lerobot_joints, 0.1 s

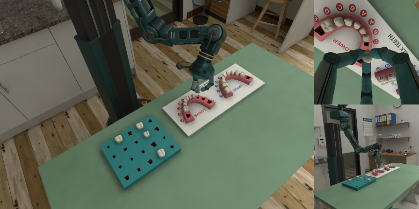R joints -7 20 86 -42 -112 -90, 476 -17 99, 0 0 -100, 12 99 0, 13, tips 0 -14 152, 13 8 152, -13 8 152. Torso joints 806. Base. Camera 702 -605 776, -39 48 -78, 83 56 -7
{"j1.pos": -7.4, "j2.pos": 19.6, "j3.pos": 86.4, "j4.pos": -41.8, "j5.pos": -111.6, "j6.pos": -89.6, "grip.pos": 9, "thumb_x.pos": 0.0, "thumb_y.pos": -13.9, "thumb_z.pos": 151.8, "index_x.pos": 13.2, "index_y.pos": 7.6, "index_z.pos": 151.8, "middle_x.pos": -13.5, "middle_y.pos": 7.8, "middle_z.pos": 151.6, "t1.pos": 806.4, "forward.pos": 0.0, "left.pos": 0.0, "turn_left.pos": 0.0}

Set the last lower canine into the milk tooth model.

{"j1.pos": -7.2, "j2.pos": 19.5, "j3.pos": 85.2, "j4.pos": -41.5, "j5.pos": -110.9, "j6.pos": -88.4, "grip.pos": 0, "thumb_x.pos": 0.0, "thumb_y.pos": -8.3, "thumb_z.pos": 149.1, "index_x.pos": 4.9, "index_y.pos": 3.0, "index_z.pos": 148.0, "middle_x.pos": -6.3, "middle_y.pos": 3.3, "middle_z.pos": 147.8, "t1.pos": 806.4, "forward.pos": 0.0, "left.pos": 0.0, "turn_left.pos": 0.0}
